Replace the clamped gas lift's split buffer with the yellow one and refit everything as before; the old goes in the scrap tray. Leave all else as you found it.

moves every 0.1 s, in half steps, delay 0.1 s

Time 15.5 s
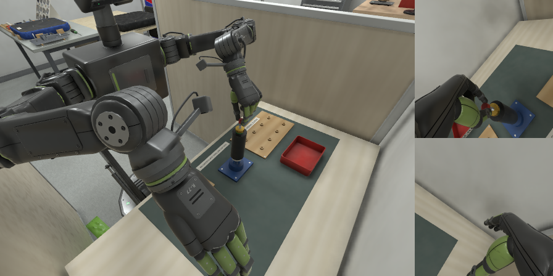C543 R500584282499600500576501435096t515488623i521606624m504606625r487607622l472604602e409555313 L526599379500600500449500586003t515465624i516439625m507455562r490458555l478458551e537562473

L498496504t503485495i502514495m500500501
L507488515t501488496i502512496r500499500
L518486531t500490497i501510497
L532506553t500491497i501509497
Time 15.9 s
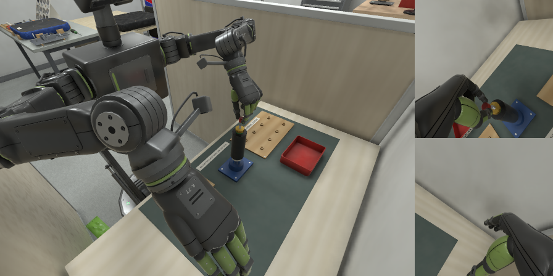C543 R500584282499600500576501435096t515488623i521606624m504606625r487607622l472604602e409555313 L527598382500600500448500586003t516466624i516439625m507455562r490457555l478458550e536562476

L544532572t500492498i501508498e493526585
L551548584e485530595
L552548585t500493498i501508498r500500501l500501501
L551548584t501493498m500500501
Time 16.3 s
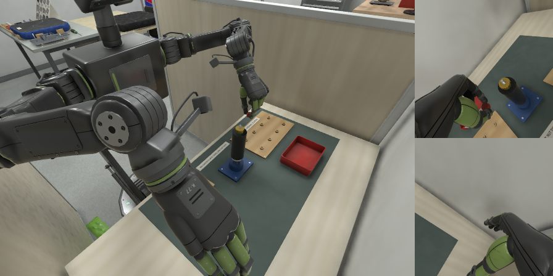C543 R500584283499600500576501435096t515488623i521606624m504606625r487607622l472604602e409555313 L538606399500600500449500586004t516466624i515438625m507455562r490457556l478458551e533568496

L552548581
L550550582
L551548584
L551548584
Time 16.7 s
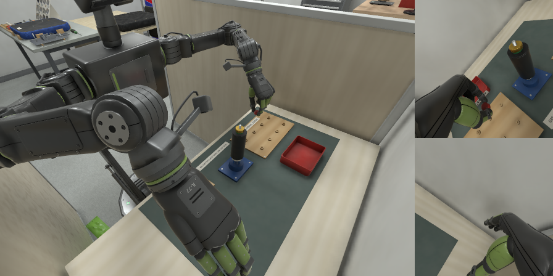C543 R500584282499600500576501435096t515488623i521606624m504606625r487607622l472604602e409555313 L549617417500600500449500586004t516466624i515438625m507455563r490457556l478458551e526574513

L553548582
L552550581
L550552577t500492498i501510497
L539564565t500490497i502511496
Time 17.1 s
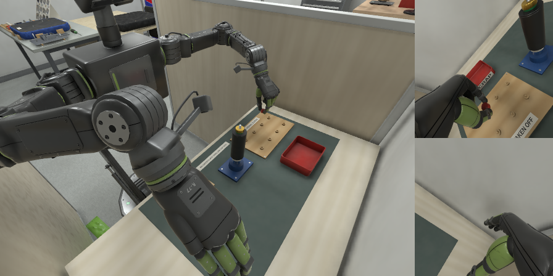C543 R500584283499600500576501435096t515488623i521606624m504606625r487607622l472604602e409555313 L560629434499600500449500586004t516466624i515438625m507455563r490457556l478458551e517576524

L529572548t500489497i502512496
L516564528t501487496i502513496r500500499
L505548511i502512496
L498524501
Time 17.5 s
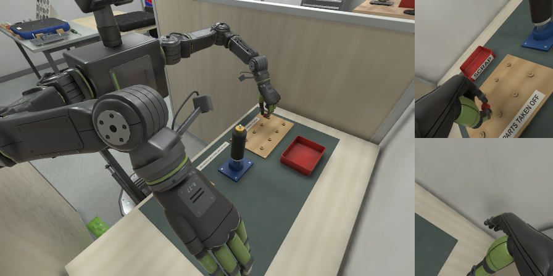C543 R500584283499600500576501435096t515488623i521606624m504606625r487607622l472604602e410555313 L564643441499600500449500586003t515466624i516439625m507455563r490457556l478459551e516577526

hold
L497496499
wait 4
L496496498
hold
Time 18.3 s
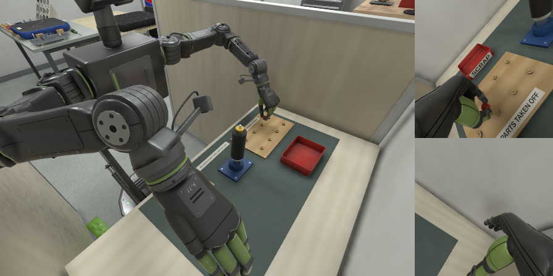C543 R500584283499600500576501435096t515488623i521606624m504606625r487607622l472604602e410555313 L564644441500600500449500586003t515466624i516439625m507455563r490457556l478459551e516578525

hold
hold
L495514503
L492530505
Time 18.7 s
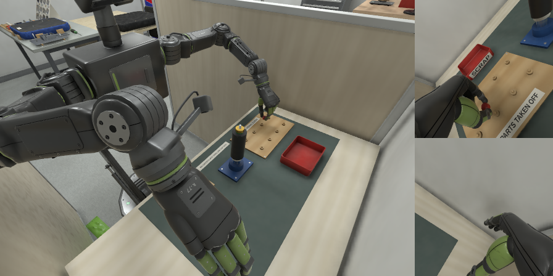C543 R500584283499600500576501435096t515488623i521606624m504606625r487607622l472604602e410555313 L564645441500600500449500586003t515466624i516439625m507455563r490457556l478459551e516578525

L490534506
L492528505
L495520503
L497514502
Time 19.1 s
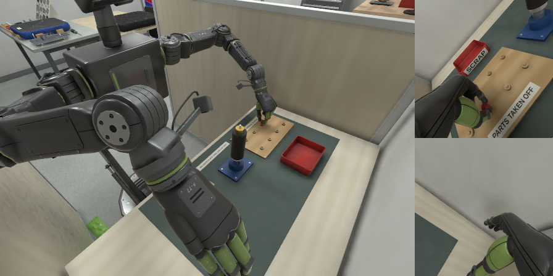C543 R500584283499600500576501435096t515488623i521606624m504606625r487607622l472604602e410555313 L563651442500600500449500586003t515466624i516439625m507455563r490457556l478459551e516578525

L497508499
L497502499
hold
hold
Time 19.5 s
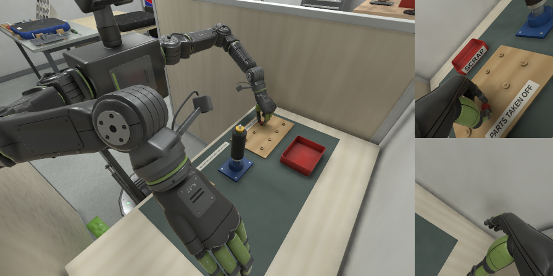C543 R500584283499600500576501435096t515488623i521606624m504606625r487607622l472604602e410555313 L563653442500600500449500586003t515466624i516439625m507455563r490457556l478459551e516579525

Lt501494498i501506498
L497496499t500501500i500501500
L497494499t500502500i500498500
L497490499t500504500i500496500
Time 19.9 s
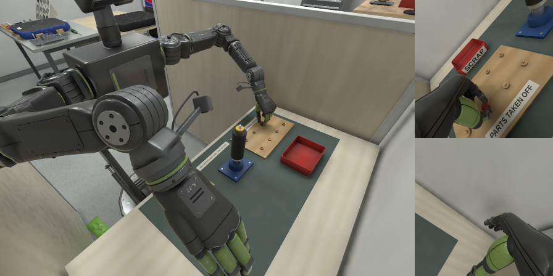C543 R500584283499600500576501435096t515488623i521606624m504606625r487607622l472604602e410555313 L563652442500600500449500586006t515468624i516438625m507455563r490457556l478459551e516579525

L498480501t500506500i500494500m500500502r500501502l500500501
L498468501t500506500m500501506r500503503l500500503
L499456498t500504500i499498500m500500506r500502506l501502505
L499450498m500500506r500501504l501501503
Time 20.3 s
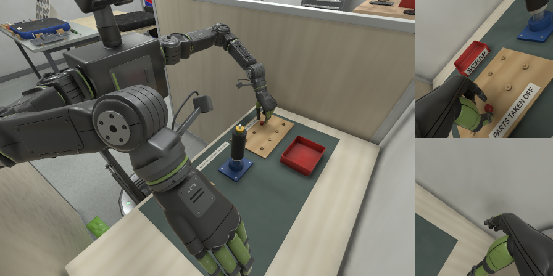C543 R500584283499600500576501435096t515488623i521606624m504606625r487607622l472604602e410555313 L563647442500600500449500586014t515474624i516432625m507456568r490460559l478459554e515578526

L497456499r500500503l501502505
L498468501r500499504
L498482501m499500502l501501503
Lr500500502
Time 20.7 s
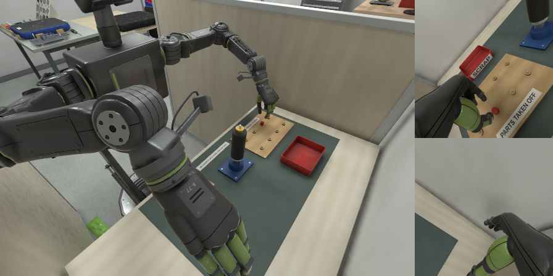C543 R500584283499600500576501435096t515488623i521606624m504606625r487607622l472604602e410555313 L563640442500600500449500586015t515474624i515432625m507455571r490459564l478461559e514577527

Lm500500502r500500502
Lr500501501l500500501
Lm500500501
Lt500504501i500494501m500501505
Lt500515502i501483502m499496522
Lt500529501i504471501m498474544
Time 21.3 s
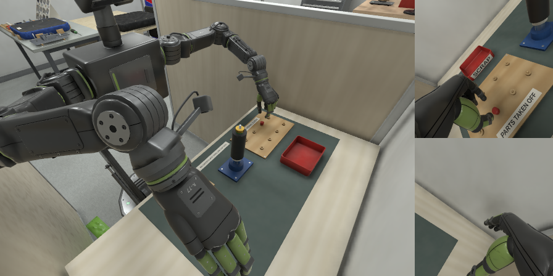C543 R500584283499600500576501435096t515488623i521606624m504606625r487607622l472604602e410555313 L563640442500600500449500586022t515478625i515426626m506457580r490460566l479461560e514577527

Lt500533498i506470498m498447545
Lt501525497i506478497m500447530
Li505489497m503460509
Lm502482501
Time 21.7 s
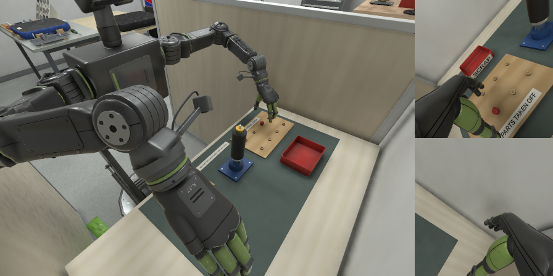C543 R500584283499600500576501435096t515488623i521606624m504606625r487607622l472604602e410555313 L563640442500600500449500586094t515510624i521396625m505406626r490460566l479461560e514577527

Li502499500
L495496496t500495501i501507501m500506499
L486486483500506500500t499484501i501516501m500511499
L476472463500512500500t499484501m500511500
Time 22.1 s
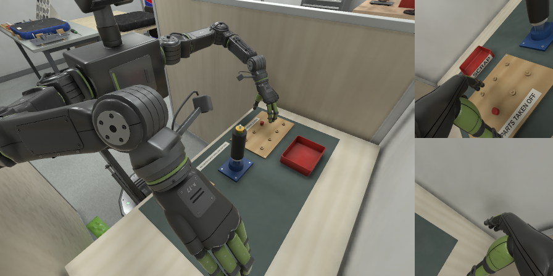C543 R500584283499600500576501435096t515488623i521606624m504606625r487607622l472604602e410555313 L562639441499600500450500587089t515506624i524402625m506401625r490460566l479461560e514577527

L464458444499518498500t500487500i500512500m500513500
L455448429499524498500t500488500i500513500m500512500e532494468
Re500496500 L450444423500526500500t500486500i500513500m500512500e537488457
L450442418500526500500t500487500i500512500m500512500
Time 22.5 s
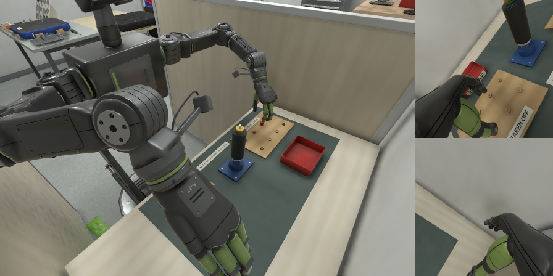C543 R500583283499600500576501435096t515488623i521606624m504606625r487607622l472604602e409554313 L554630427500600500465500594056t515489624i524420625m506416625r490460566l479461560e520576520

L449442421500526500500t500491500i500505500m500511500
L449442421500528500500t500498500i500504500m500505500
L449442421500528500500t500498500m500504500
L449444421500526500500t500498500i500503500m500501500l500500499
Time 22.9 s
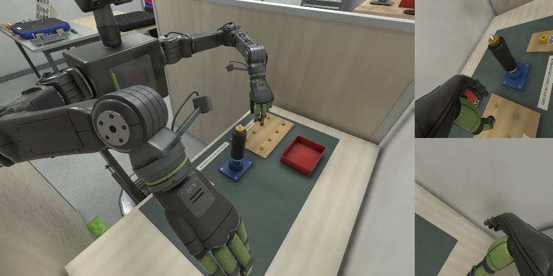C543 R500584283499600500576501435096t515488623i521606624m504606625r487607622l472604602e409554313 L543618410500600500484500599040t515481625i524426625m506425625r490460566l479461560e529574507

L449442421500526500500t500499500i500501500m500502500l501500500e532476425
L449444421500526500500t500496500i500502500m500502500l500500499e528474422
L450442423498526501500t500500499i500499500m500501500l501500500e523472414
L450446423498526501500t500501500
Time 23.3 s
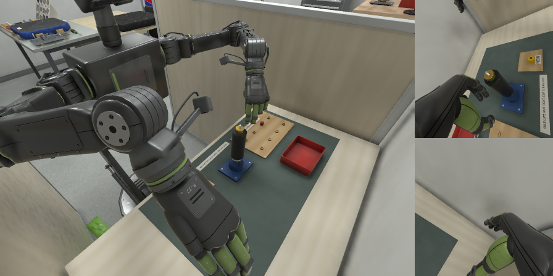C543 R500584282499600500576501435096t515488623i521606624m504606625r487607622l472604602e409554313 L533606392500600500504500600035t515478624i524428625m506427625r490460566l479461559e535568491

L455458429500526500500t500502500m500499500
L461478439500522500500
L475512464498512501500
L490536488497504499500
